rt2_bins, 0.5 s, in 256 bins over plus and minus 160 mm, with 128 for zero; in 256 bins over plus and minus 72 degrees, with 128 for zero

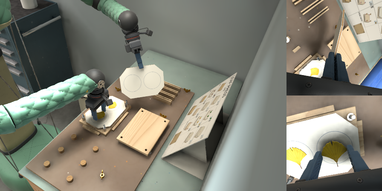R 652 99 71, 0 0 -100, 1 -100 0, 54. L 743 319 251, 45 -20 -87, 57 -69 45, 3. Base. Camera 1178 -439 888, -35 64 -69, 86 51 3

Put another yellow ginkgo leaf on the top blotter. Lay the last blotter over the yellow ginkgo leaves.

0 128 127 118 128 128 128 138 128 128 128 128 128 128 255 128 128 128
